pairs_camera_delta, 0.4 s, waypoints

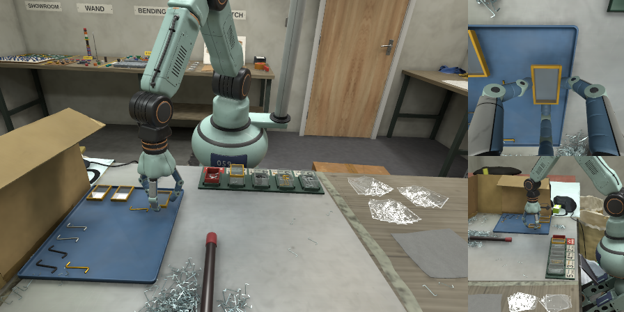R -198 117 747, -4 89 45, 86 26 -44, 46, tips 0 -31 146, 27 16 147, -26 15 146. Base. Camera 488, 4 -89 -45

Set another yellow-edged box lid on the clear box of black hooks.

position x=+79 y=-52 z=+17 rotation rx=+0.2 ry=-0.1 rz=+0.0 grip=-15 thumb thumb_x=+0 thumb_y=+16 thumb_z=-6 index index_x=-20 index_y=-13 index_z=-10 middle middle_x=+19 middle_y=-10 middle_z=-9 | base forward=+0 left=+0 turn_left=+0.0
